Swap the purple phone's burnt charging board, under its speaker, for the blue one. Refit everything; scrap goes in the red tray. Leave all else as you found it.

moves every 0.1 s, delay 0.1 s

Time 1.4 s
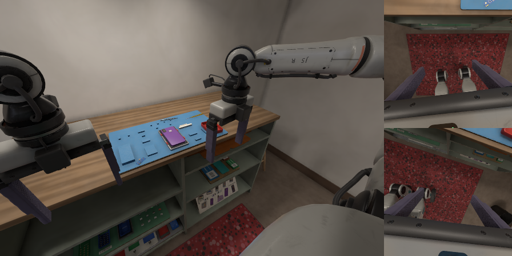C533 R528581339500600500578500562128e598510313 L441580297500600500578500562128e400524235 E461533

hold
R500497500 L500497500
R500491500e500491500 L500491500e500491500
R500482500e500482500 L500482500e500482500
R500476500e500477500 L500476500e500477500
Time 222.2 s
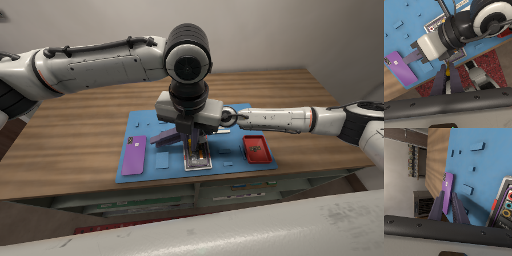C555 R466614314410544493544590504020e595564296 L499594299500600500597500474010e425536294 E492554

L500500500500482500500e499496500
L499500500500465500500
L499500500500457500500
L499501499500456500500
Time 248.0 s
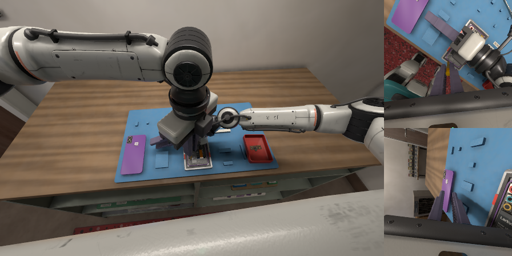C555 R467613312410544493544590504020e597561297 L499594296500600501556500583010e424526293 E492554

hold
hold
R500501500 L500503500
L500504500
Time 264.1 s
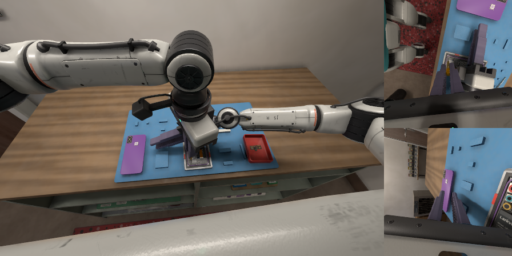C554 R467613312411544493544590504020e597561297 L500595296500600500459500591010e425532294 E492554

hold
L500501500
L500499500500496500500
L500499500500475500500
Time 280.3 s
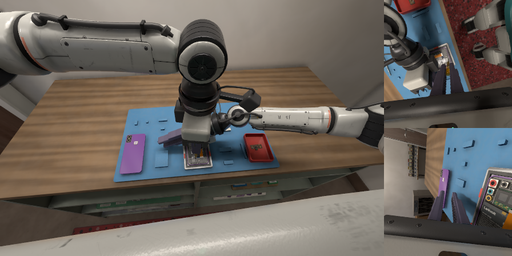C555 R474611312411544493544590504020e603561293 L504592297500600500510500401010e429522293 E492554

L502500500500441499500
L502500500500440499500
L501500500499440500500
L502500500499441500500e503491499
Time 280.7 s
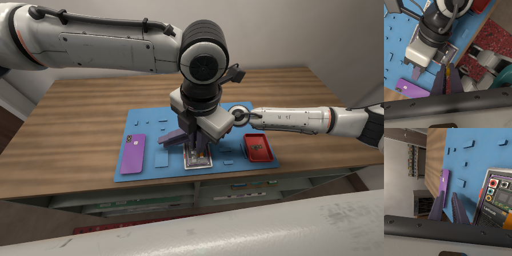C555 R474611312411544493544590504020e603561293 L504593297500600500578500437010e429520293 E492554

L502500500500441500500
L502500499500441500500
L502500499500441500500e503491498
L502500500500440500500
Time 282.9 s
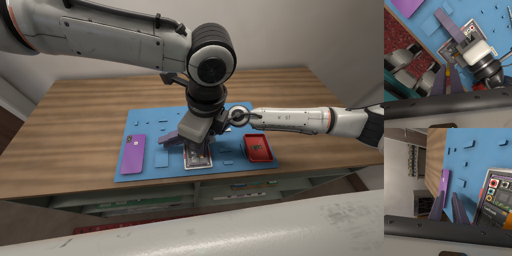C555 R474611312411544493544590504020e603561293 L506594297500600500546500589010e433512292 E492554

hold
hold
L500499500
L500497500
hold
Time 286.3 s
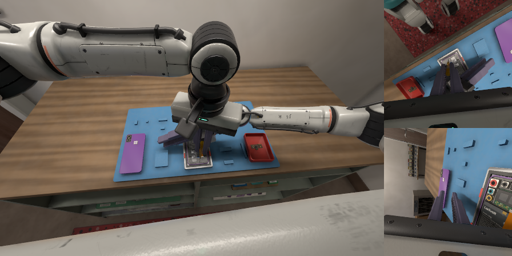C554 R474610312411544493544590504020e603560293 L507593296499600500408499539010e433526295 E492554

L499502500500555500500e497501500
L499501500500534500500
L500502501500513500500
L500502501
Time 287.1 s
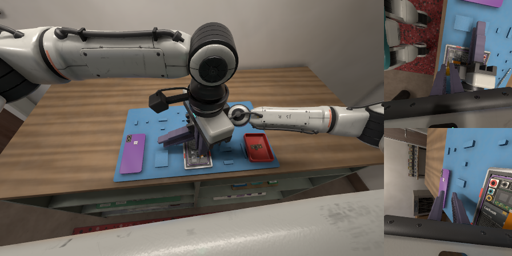C554 R474611312411544493544590504020e603561293 L507593296500600500461500592010e432528295 E492554

L501498500500475500500
L501499500500453500500
L501500500500443500500
L501500501500441500500e501496500
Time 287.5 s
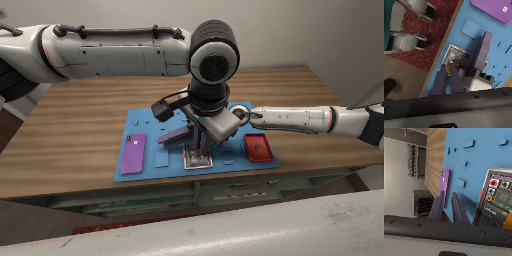C554 R474611312411544493544590504020e603561293 L507593296500600500430500571010e432527295 E492554

L501500501500441500500
L500500501500441500500e499492499
L500500501500440500500
L500499501500440500500
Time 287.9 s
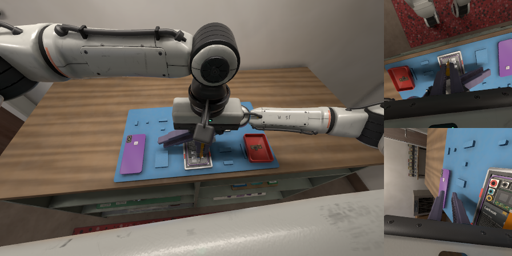C554 R474611312410544493544590504020e603561293 L507593297500600500400500490010e432525294 E492554

L500500501500441500500
L499500501500441500500
L499500501500441500500e499492499
L499500500500441500500
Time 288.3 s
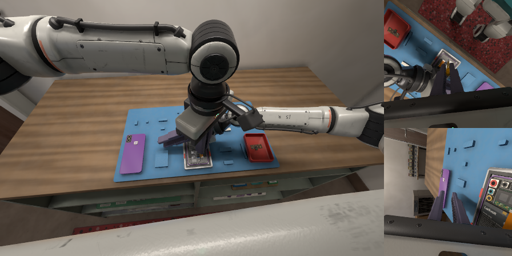C555 R474611312411544493544590504020e603561293 L507593297500600500446500416010e432524294 E492554

L499500500500441500500
L499500500499440500500e499494499
L499500500499440500500
L499500500500441500500
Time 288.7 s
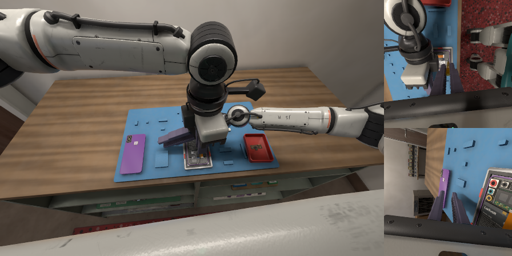C555 R474611312411544493544590504020e603561293 L507593297500600500532500405010e432521294 E492554

L500500500500441500500e500491498
L500500500500441500500
L499500499500441500500
L499500499500441500500e500490498
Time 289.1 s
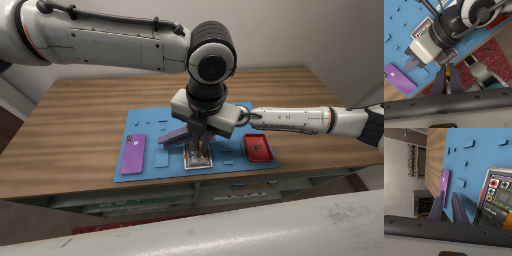C555 R474611312410544493544590504020e603561293 L507593297500600500594500466010e432517293 E492554

L500500499500440500500
L501500499500440499500
L500500499500441499500e501490497
L500500499500445500500
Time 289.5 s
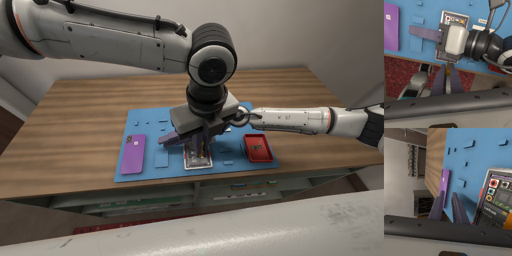C554 R474611312410544493544590504020e602561293 L507593297500600500585500553010e432514292 E492554

L500502499500466500500
L500504500500488500500
hold
hold
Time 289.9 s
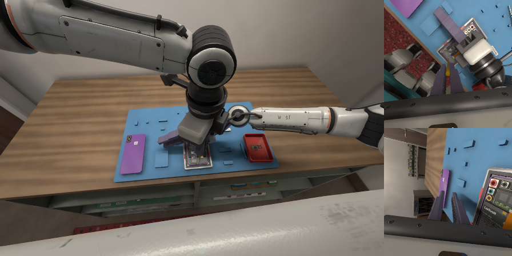C555 R474611312411544493544590504020e602561293 L506594296500600501547500589010e433511292 E492554

hold
hold
L500501500500525500500e499503501
L500501501500550500500
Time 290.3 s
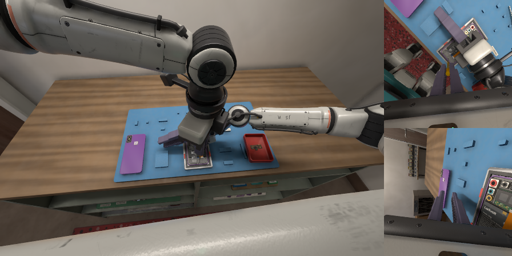C554 R474611312411544493544590504020e603561293 L507594296500600500546500589010e433511292 E492554

L500502501500559500500
L500502501500560500500e498510502
L500501501500561500500
L500501501500561500500
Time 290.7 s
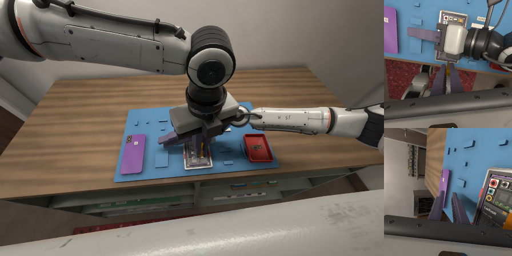C554 R474611312411544493544590504020e603561293 L507594297500600500596500528010e432515293 E492554

L500502501500560500500
L500501501500560500500e500508502
L501501501500561500500
L501502501500561500500
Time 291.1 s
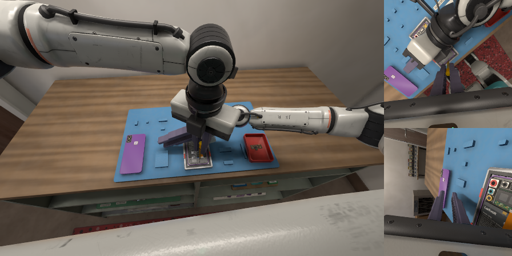C555 R474611312411544493544590504020e603561293 L507594297500600500582500442010e432519293 E492554

L501501500500560500500e500506501
L501501500501559500500
L501501500501559500500
L500501500500560500500
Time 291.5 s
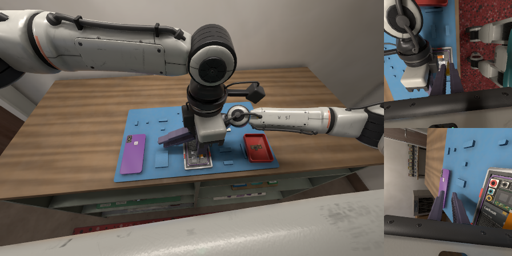C555 R474611312411544493544590504020e603561293 L507594297500600500505500400010e432522294 E492554

L500502500500560500500e500506501
L500501500500559500500
L500501500500559500500
L500501500500560500500e499503500
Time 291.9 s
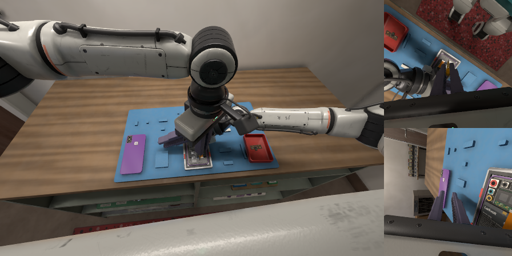C554 R474612312410544493544590504020e602561293 L507594297499600500425499434010e432525294 E492554

R500500501 L500501500500560499500
L500501500500560499500
L500501500500560500500
L500501500500559500500e499501500
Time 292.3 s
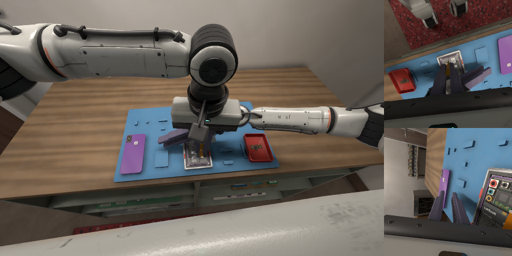C554 R474611312411544493544590504020e603561293 L507594297500600500402500518010e432527295 E492554

L500501500500559500500
L500501500500556499500
L500501500500535499500
L499501500500512500500
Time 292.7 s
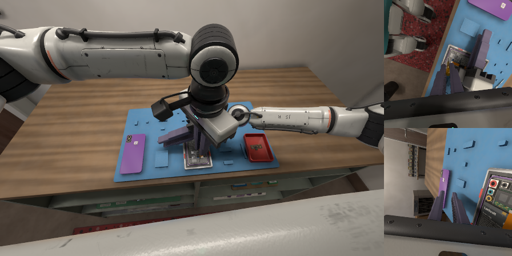C554 R474611312411544493544590504020e603561293 L507594297500600500451500587010e432528295 E492554

hold
hold
hold
L500499500
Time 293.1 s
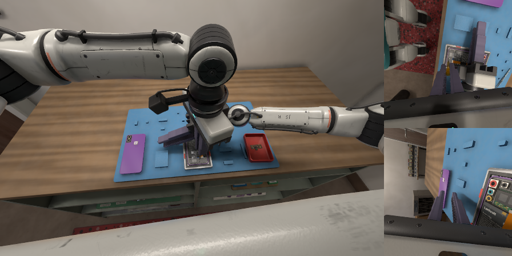C554 R474611312411544493544590504020e603561293 L507594296500600500460500592010e432528295 E492554

L501497500500496500500
L501497500500475500500
L501499500500453500500e502495500
L501500501500443500500
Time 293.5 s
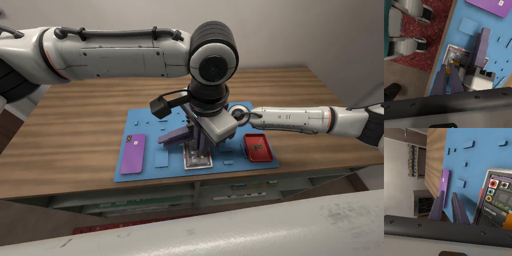C555 R474611312411544493544590504020e603561293 L507593296500600500430500571010e432527295 E492554

L501500501500441500500
L500500501500441500500e500493499
L500500501500441500500
L500499501500441500500
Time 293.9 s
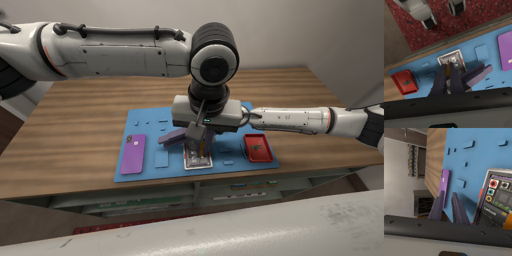C555 R474611312411544493544590504020e602561293 L507593297500600500400500501010e432525294 E492554

L499500501500441500500
L499500501500440500500e500492499
L499500501500440500500
L499500500499441500500
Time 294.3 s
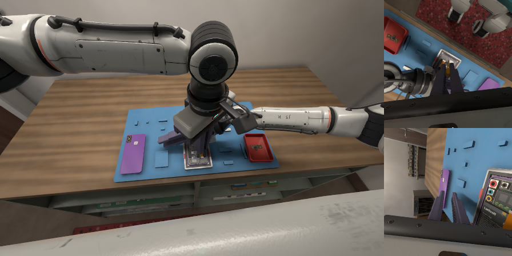C555 R474611312410544493544590504020e603561293 L507593297500600500446500416010e432522294 E492554

L499500500499441500500
L499500501500441500500e501492499
L499500500500441500500
L499500499500441500500e500491498
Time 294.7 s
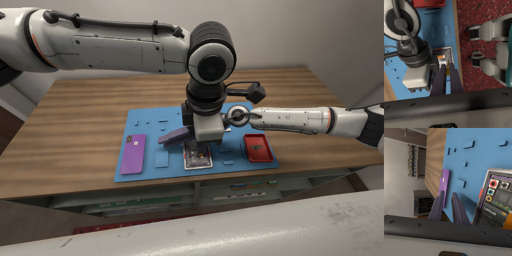C555 R474612312410544493544590504020e603561293 L507593298500600500521500402010e432521294 E492554

L499500499500440500500
L500500499499440500500
L500500498499441500500e500490498
L500500498500441500500
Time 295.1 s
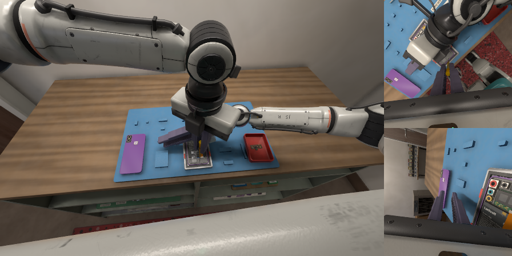C555 R474611312411544493544590504020e603561293 L506593297500600500590500456010e432517293 E492554

L500500499500441500500
L500500499500441500500
L500500499500441500500e502488497
L501500499500441500500
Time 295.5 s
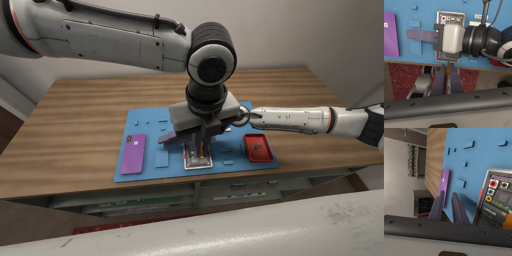C555 R474611312411544493544590504020e603561293 L506593296500600500590500543010e432513292 E492554

L501500499500445500500
L501502500500465499500
L500504500
L499503500500498500500
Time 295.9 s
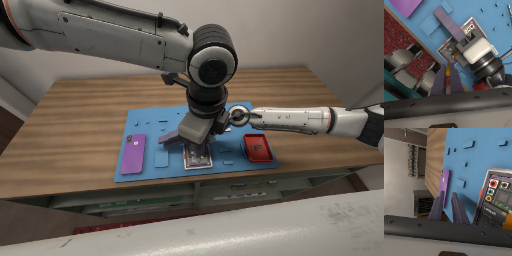C555 R474611312410544493544590504020e602561293 L507594296500600500547500588010e433510291 E492554

hold
hold
hold
L500499500
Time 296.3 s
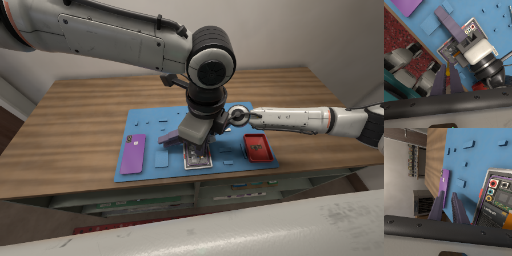C554 R474611312411544493544590504020e602561293 L507594296500600500546500589010e433510291 E492554

L500497500
hold
L500500500
L499502500
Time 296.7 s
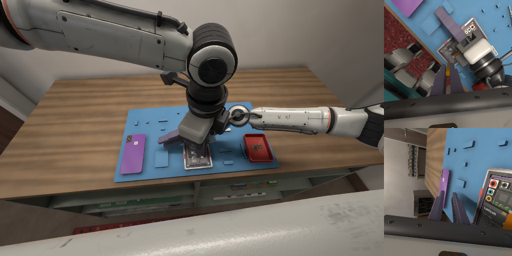C555 R474611312410544493544590504020e602561293 L507593296500600500546500589010e433509291 E492554

L499504500e501497499
Le501497499
hold
hold
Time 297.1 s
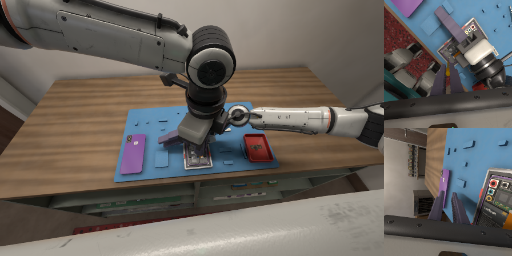C554 R474611312410544493544590504020e602561293 L506594296500600500546500589010e433509291 E492554

hold
hold
L500501500500525500500
L499501501500550500500
L499501501500559500500
